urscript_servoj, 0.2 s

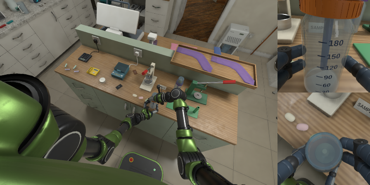R joints -20 12 84 49 -82 57, 568 73 157, 45 36 -82, 64 -77 1, 44, tips 0 -31 145, 12 29 146, -12 32 146. L joints -8 -1 55 115 -48 -35, 565 75 48, 97 -18 -19, -18 -98 1, 50, tips 0 34 145, 12 -33 146, -12 -33 146. Torso joints 817. Base. Camera 96 25 949, 50 19 -85, 35 -94 0
servoj([-0.3526, 0.2116, 1.4694, 0.8532, -1.4341, 0.9886]) # right
rq_move(166) # right
set_thumb([0.000, -0.031, 0.145]) # right
set_index([0.012, 0.029, 0.146]) # right
set_middle([-0.012, 0.032, 0.146]) # right
servoj([-0.1311, -0.0200, 0.9558, 2.0029, -0.8450, -0.6113]) # left
rq_move(154) # left
set_thumb([0.000, 0.034, 0.145]) # left
set_index([0.012, -0.033, 0.146]) # left
set_middle([-0.012, -0.033, 0.146]) # left
set_torso([0.817])
set_base([0.000, 0.000, 0.0000])

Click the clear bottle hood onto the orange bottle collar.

servoj([-0.3527, 0.2184, 1.4206, 0.8554, -1.4111, 0.9636]) # right
rq_move(196) # right
set_thumb([0.000, 0.004, 0.131]) # right
set_index([0.012, 0.002, 0.137]) # right
set_middle([-0.012, 0.003, 0.138]) # right
servoj([-0.1316, -0.0184, 0.9555, 1.9998, -0.8427, -0.6103]) # left
rq_move(183) # left
set_thumb([0.000, 0.000, 0.133]) # left
set_index([0.012, -0.004, 0.138]) # left
set_middle([-0.012, -0.003, 0.136]) # left
